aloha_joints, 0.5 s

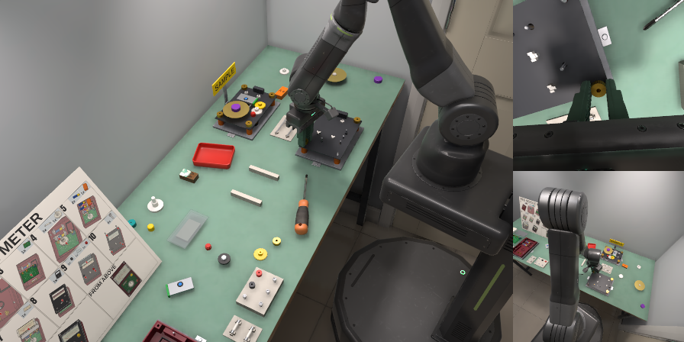R joints -24 42 112 0 26 -152, 422 88 55, 0 0 -100, 8 100 0, 18. Torso joints 492. Base. Camera -84 889 947, 45 -51 -73, -79 -61 -5
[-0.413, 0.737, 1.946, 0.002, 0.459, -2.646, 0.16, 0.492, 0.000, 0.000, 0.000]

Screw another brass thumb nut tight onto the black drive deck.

[-0.411, 0.737, 1.945, 0.005, 0.460, -1.555, 0.11, 0.492, 0.000, 0.000, 0.000]
